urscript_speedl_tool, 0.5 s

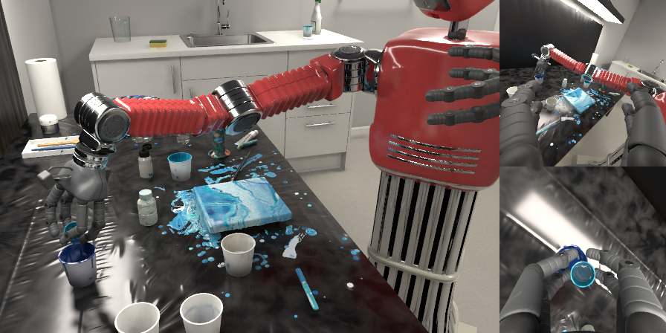R -345 455 663, -37 92 -14, -80 -24 55, 11, tips 18 -14 145, 18 13 144, -18 22 146, -18 -22 146. L 296 159 621, -82 16 55, 51 -25 82, 126, tips 18 74 147, 18 -74 147, -18 -74 147, -18 74 147. Camera 560, 0 43 90, 100 0 0

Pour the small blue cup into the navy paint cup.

speedl(in_tool([0.000, 0.000, 0.000, 0.00, 0.00, 0.00]), a=5) # right
rq_move(234) # right
set_thumb([0.000, 0.000, 0.000]) # right
set_index([0.000, 0.000, 0.000]) # right
set_middle([0.000, 0.000, 0.000]) # right
set_ring([0.000, 0.000, 0.000]) # right
speedl(in_tool([0.000, 0.000, 0.000, 0.00, 0.00, 0.00]), a=5) # left
rq_move(0) # left
set_thumb([0.000, 0.000, 0.000]) # left
set_index([0.000, 0.000, 0.000]) # left
set_middle([0.000, 0.000, 0.000]) # left
set_ring([0.000, 0.000, 0.000]) # left
